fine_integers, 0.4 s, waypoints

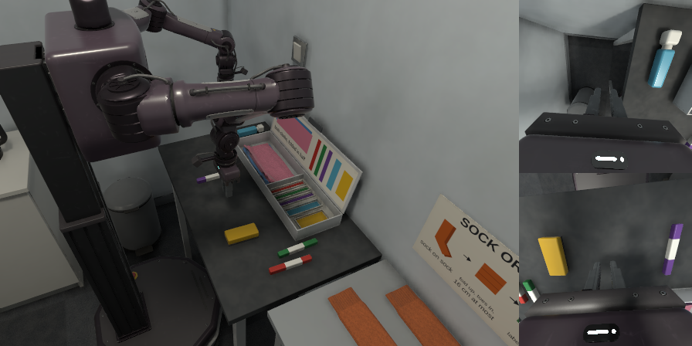R 308 -66 87, 0 0 -100, 1 100 0, 17. L 509 447 86, -1 0 -100, 0 -100 0, 17. Base. Camera 39 -818 847, 34 68 -65, 90 -43 3
30768,-6559,8694,148,31378,-16,1711,50893,44664,8637,31373,-47,-115,1733,0,0,0

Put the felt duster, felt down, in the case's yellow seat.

30806,-6612,8662,27,31403,39,1711,50901,44576,8685,31392,-50,-117,1733,2477,-9566,-9
